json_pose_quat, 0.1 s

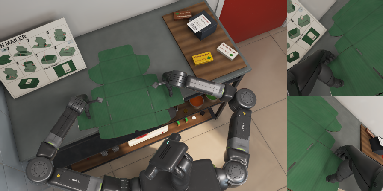R 562 -69 884, -18 -1 -98, 98 10 -18, 80, tips 15 -1 125, 21 94 125, 4 93 126, -12 95 122, -27 93 108. L 519 358 884, -18 -2 -98, -98 -10 18, 79, tips 15 0 124, 21 -94 125, 5 -94 125, -12 -95 122, -28 -96 107. Base. Camera -51 112 2191, 41 -3 -91, -17 -98 -4
{"right": {"position": [0.562, -0.069, 0.884], "rotation": [0.063, -0.668, -0.739, 0.066], "gripper": 0.080, "thumb": [0.015, -0.001, 0.125], "index": [0.021, 0.094, 0.125], "middle": [0.004, 0.093, 0.126], "ring": [-0.012, 0.095, 0.122], "little": [-0.027, 0.093, 0.108]}, "left": {"position": [0.519, 0.358, 0.884], "rotation": [0.067, 0.740, -0.667, -0.060], "gripper": 0.079, "thumb": [0.015, 0.000, 0.124], "index": [0.021, -0.094, 0.125], "middle": [0.005, -0.094, 0.125], "ring": [-0.012, -0.095, 0.122], "little": [-0.028, -0.096, 0.107]}, "base": [0.000, 0.000, 0.000]}

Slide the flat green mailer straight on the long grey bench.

{"right": {"position": [0.552, -0.071, 0.883], "rotation": [0.060, -0.651, -0.753, 0.072], "gripper": 0.079, "middle": [0.004, 0.092, 0.126], "little": [-0.028, 0.096, 0.106]}, "left": {"position": [0.488, 0.354, 0.883], "rotation": [0.070, 0.754, -0.650, -0.063], "thumb": [0.015, 0.001, 0.124], "middle": [0.005, -0.093, 0.125]}}
